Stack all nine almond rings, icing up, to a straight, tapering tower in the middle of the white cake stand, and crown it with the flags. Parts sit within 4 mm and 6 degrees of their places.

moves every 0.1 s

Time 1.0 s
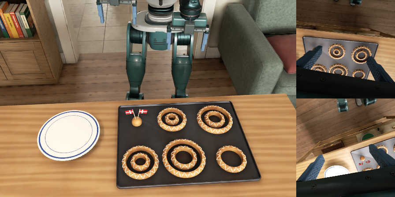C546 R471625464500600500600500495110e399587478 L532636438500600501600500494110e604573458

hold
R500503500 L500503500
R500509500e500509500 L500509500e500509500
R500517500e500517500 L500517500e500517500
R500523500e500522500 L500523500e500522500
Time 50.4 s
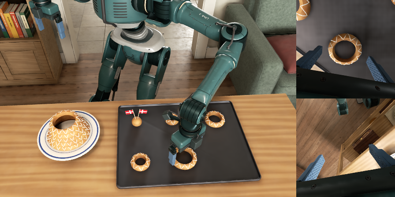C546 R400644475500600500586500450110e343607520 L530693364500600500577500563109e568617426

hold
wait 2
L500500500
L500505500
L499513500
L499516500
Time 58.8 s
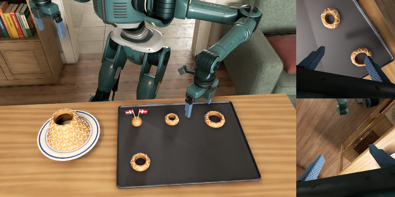C546 R401644475500600500586500450110e343607520 L547680404500600500578500563098e591620464

L548525509e507504534
L544527509
L532524506
L517518503
L506510501
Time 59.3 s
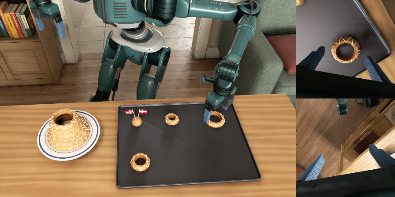C546 R400644475500600500586500450110e343607520 L564692407500600500578500563098e593621475

L502504500
hold
hold
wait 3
L499500500
hold
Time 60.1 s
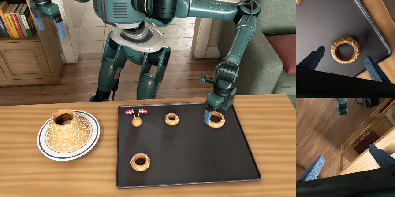C546 R400644475500600500586500450110e343607520 L564693407500600500577500563098e593621475

hold
hold
L500508500
L500516500
L500515500
L500510500
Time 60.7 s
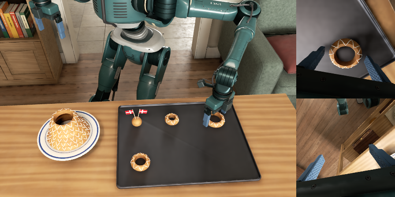C546 R401644475500600500586500450110e343607520 L564698407500600500577500563098e593621474

Le500502500
hold
L500500500
hold
L500500500500500500474
hold
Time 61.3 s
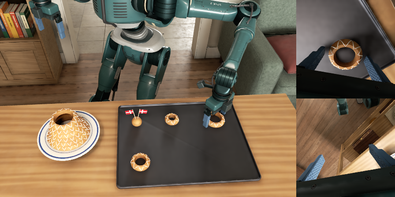C546 R400644475500600500586500450110e343607520 L564699407500600500577500563092e592621474

hold
hold
hold
hold
L500498500
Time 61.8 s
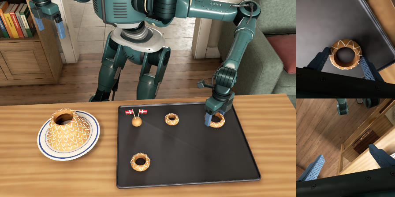C546 R400644475500600500586500450110e343607520 L564699407500600500577500563076e592621474

L500490500500500500495
L498481500
L486473498e500501499
L472468495e498502488
L459471492e496500476
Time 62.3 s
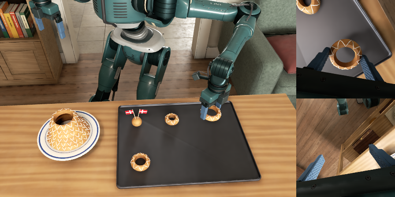C546 R400644475500600500586500450110e343607520 L556686406500600500577500563076e592621473

L451478491e494497467
L448482490e490496460
L447482490
L447482490
L447484490
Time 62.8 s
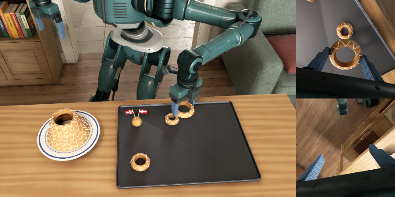C546 R401644475500600500586500450110e343607520 L528676400501600500577499563076e586619451

L447484490500500501500
L447484490
L446485490
L446486490
L447486490e459485463
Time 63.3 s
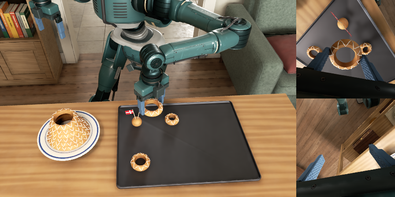C546 R400644475500600500586500450110e343607520 L498668395501600500577499563076e570613428

L447486490
L446486489
L446488490
L446488490
L446489490
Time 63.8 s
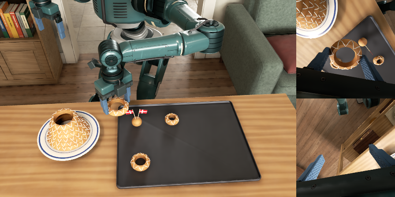C546 R401644475500600500586500450110e343607520 L469661389501600500577499563076e544606412

L446490490
L446491490
L445493489
L445496489
L447502489e445498502
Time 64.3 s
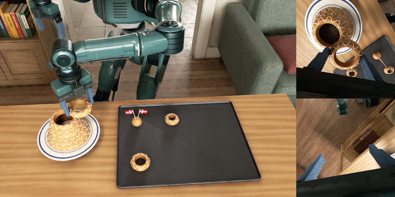C546 R400644475500600500586500450110e343607520 L439657384501600501577499563076e514604407

L452507490
L468511493
L485514496
L496510497
hold
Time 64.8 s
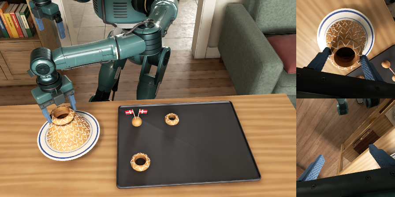C546 R401644475500600500586500450110e343607520 L427663382500600500577500563076e498606408

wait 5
L501500500
hold
hold
hold
L500505500
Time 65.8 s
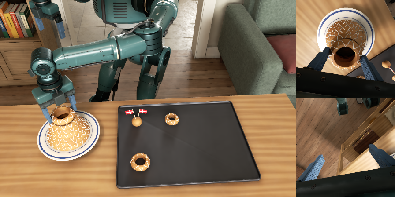C546 R400644475500600500586500450110e343607520 L427663382500600500577500563076e498606408

L499509501
L500507501
hold
hold
hold
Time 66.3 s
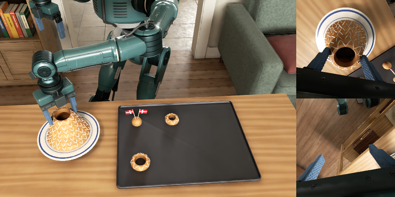C546 R400644475500600500586500450110e343607520 L427665382500600500577500563076e498607408

L500500500500500500510
hold
hold
hold
L499495500
L499486500
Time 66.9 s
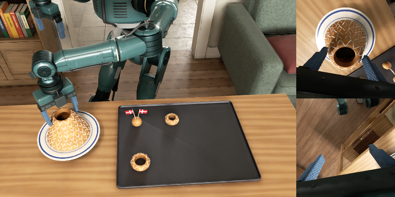C546 R400644475500600500586500450110e343607520 L427664382500600500577500563086e498607408

L505475498
L516467494
L529475490
L541497486
L548516483
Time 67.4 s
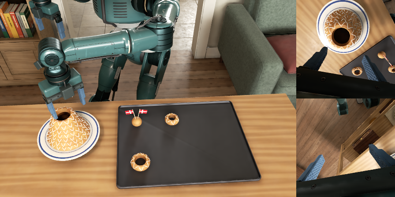C546 R400644475500600500586500450110e343607521 L439654378500600500577500563086e508602407

L549524482
L547527484
L545529485
L544531484
L544531484
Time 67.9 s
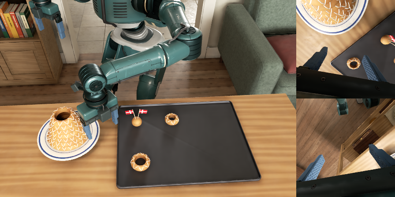C546 R400644475500600500586500450110e343607521 L464669369500600500577500563086e529610407

L543532485e528510506
L542534485
L540534485
L538535486
L531531489
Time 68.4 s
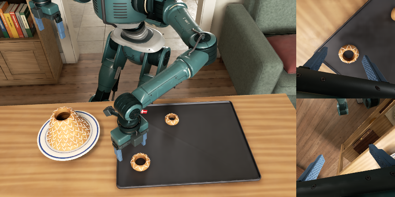C546 R401644475500600500586500450110e343607520 L486687361500600500577500563086e542617410

L520522494
L509513497
hold
hold
hold
